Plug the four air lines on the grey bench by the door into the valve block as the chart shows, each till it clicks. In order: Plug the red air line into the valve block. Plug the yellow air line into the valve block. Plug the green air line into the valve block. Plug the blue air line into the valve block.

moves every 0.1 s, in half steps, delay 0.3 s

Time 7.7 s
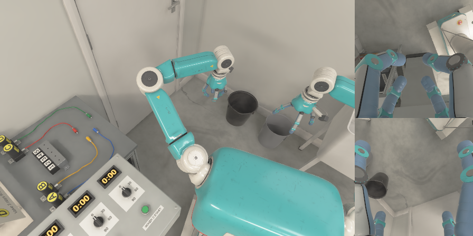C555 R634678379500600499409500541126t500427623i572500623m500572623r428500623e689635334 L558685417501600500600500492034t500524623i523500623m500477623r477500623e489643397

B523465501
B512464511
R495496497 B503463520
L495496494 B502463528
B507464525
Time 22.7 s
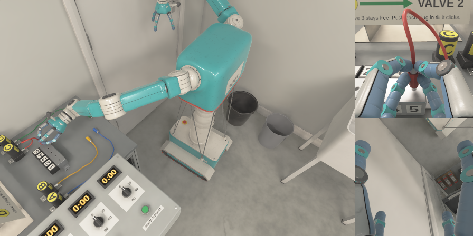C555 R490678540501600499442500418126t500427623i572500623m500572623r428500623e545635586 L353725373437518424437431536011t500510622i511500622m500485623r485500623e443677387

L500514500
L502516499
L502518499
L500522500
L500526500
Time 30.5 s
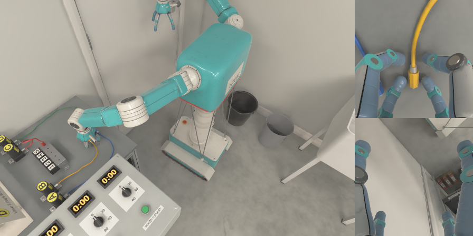C555 R490678540501600499442500418126t500427623i572500623m500572623r428500623e545635586 L401742383490599508503508400031t500522623i523500623m500477623r477500623e468654363

Lt500495500i496500500m500505500r504500500
Lt500495500i496500500m500501500r502500500
Lt500495500i496500500r499500500
Lt500501500i496500500
Li496500500
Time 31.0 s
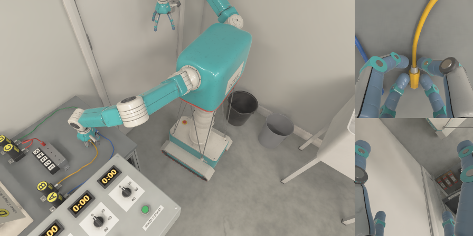C555 R490678540501600499442500418126t500427623i572500623m500572623r428500623e545635586 L401742383490599508503509400017t500514623i517500623m500483624r481500623e468654363

Li496500500
Li496500500
Lt500497499i495500498m500507497r506500498
Lt500488494i484500490m500519490r518500491
L500500500t500481488i475500481m500529481r529500482
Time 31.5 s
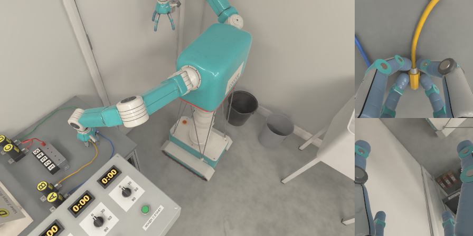C555 R490678540501600499442500418126t500427623i572500623m500572623r428500623e545635586 L401742383491599508503509400018t500513623i512500623m500482624r480500623e468654363

Lt500485491i479500486m500523486r523500487
Lt500487492i482500488m500521488r521500488
hold
hold
L502474499
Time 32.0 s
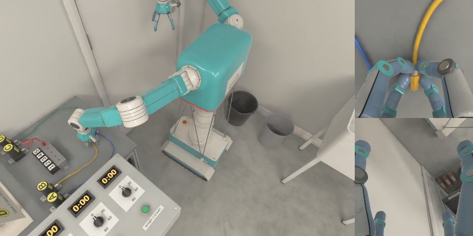C555 R490678540501600499442500418126t500427623i572500623m500572623r428500623e545635586 L401743383491599508503509400011t500511622i509500621m500486622r483500622e468655363

L499450498496502498500
L493442495479514499500
L490448487462526497500
L485454484452532494500
L482458484448534495500t500486492i481500487m500522487r522500488
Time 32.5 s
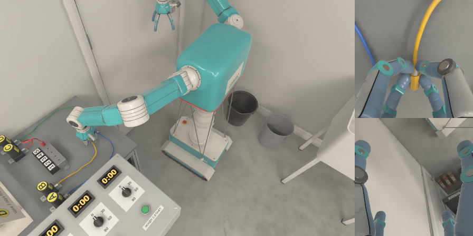C555 R490678540501600499442500418126t500427623i572500623m500572623r428500623e545635586 L401736383491599505501505400011t500511622i509500621m500486622r483500622e470653363

L483462485448536498500t500484490i478500484m500525484r525500485
L485462484449536497500t500485491i480500486m500523486r523500487
L484466480448536495500t500487492i482500488m500521487r521500488
L481474479446536497500m500520488
L479482476446534497500
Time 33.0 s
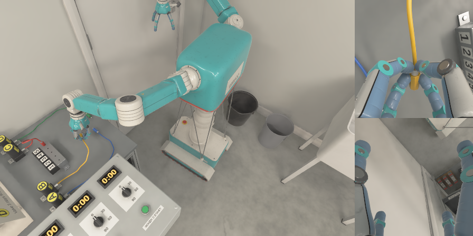C555 R490678540501600499442500418126t500427623i572500623m500572623r428500623e545635586 L397725378489592463470461413011t500511622i509500621m500486622r483500622e464656365

L476486473449534497500
L475488469449536497500
L475488469448536495500
L476488470448536495500
L476490470448536498500
